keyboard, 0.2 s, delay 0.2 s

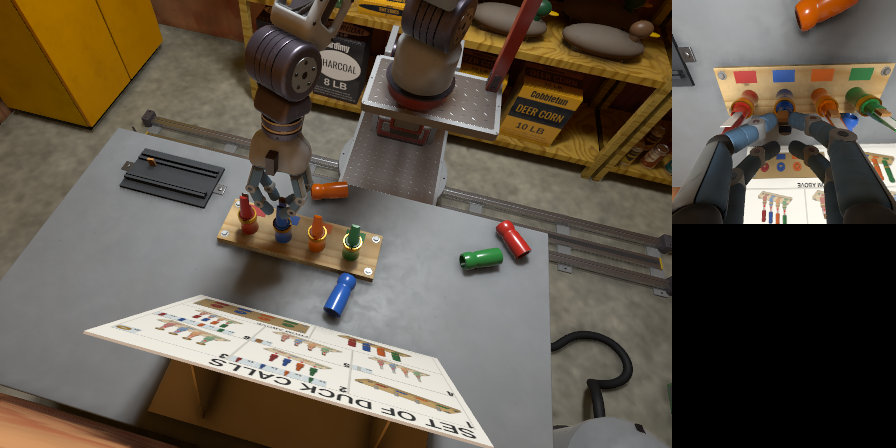R -61 592 409, -6 98 -20, 97 0 -25, 11, tips 18 -15 147, 18 12 147, -18 13 146, -18 -12 146. Camera 1583, 5 85 53, 100 -6 0

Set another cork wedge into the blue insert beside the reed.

> x3
